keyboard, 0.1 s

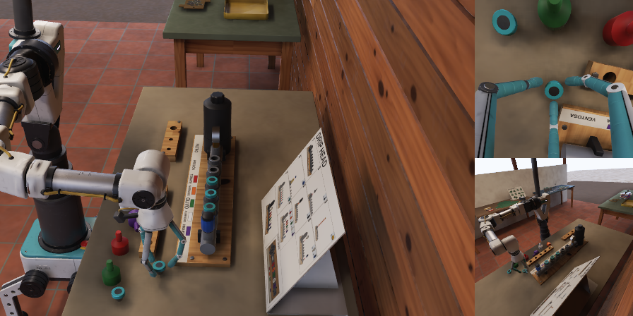R -176 994 970, 0 100 0, 31 0 95, 44, tips 0 -28 200, 25 14 200, -24 14 199. Base. Camera 1024, 1 56 83, 100 -2 0

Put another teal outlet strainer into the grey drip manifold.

> x6 thumb 0 3 0 index -3 -1 0 middle 3 -1 0
